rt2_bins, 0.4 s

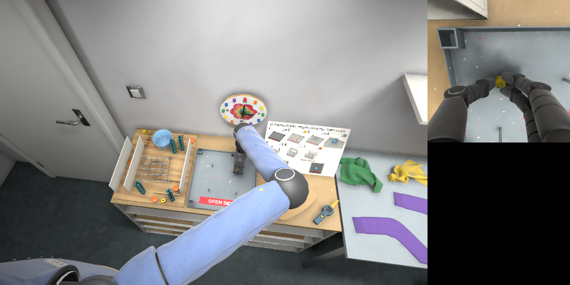R 768 -564 31, 0 0 -100, -100 8 0, 8, tips 0 -17 176, 15 15 178, -15 13 178. Base. Camera 131 -499 1312, 52 6 -85, 11 -99 0

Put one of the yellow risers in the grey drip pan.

0 128 128 128 128 128 128 230 128 119 131 128 137 130 128 136 130 128 128 128
